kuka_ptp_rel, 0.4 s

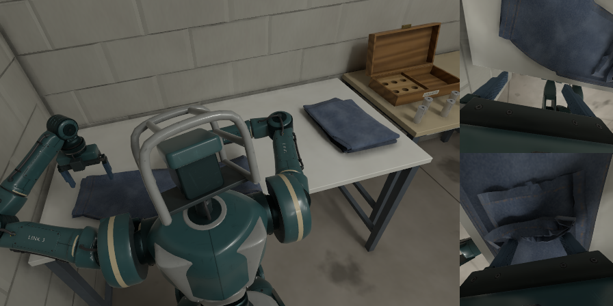R joints 97 19 -99 102 -85 82 -8, 409 -18 831, 1 1 -100, 100 0 1, 80. L joints 119 71 -88 112 113 -115 46, 351 336 1020, -4 0 -100, 0 -100 0, 110. Torso joints 269. Base. Camera -371 0 1673, 73 -13 -67, -24 -97 -7

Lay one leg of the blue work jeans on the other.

R: PTP_REL {A1 -0.46, A2 -5.14, A3 0.55, A4 -4.08, A5 0.25, A6 0.26, A7 1.10}
